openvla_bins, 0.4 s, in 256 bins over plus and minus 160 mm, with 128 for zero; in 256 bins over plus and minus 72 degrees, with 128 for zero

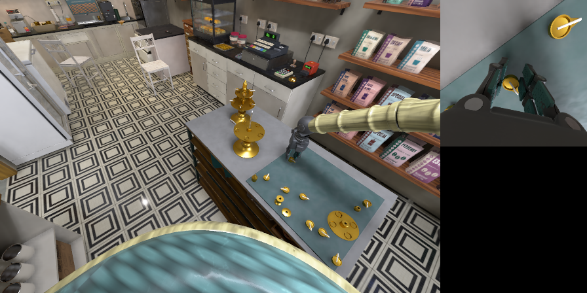R 405 54 938, 0 66 75, 97 17 -16, 31. Base. Camera 1642, 0 -67 -74

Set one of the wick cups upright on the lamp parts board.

128 130 132 124 126 128 60 128 128 128
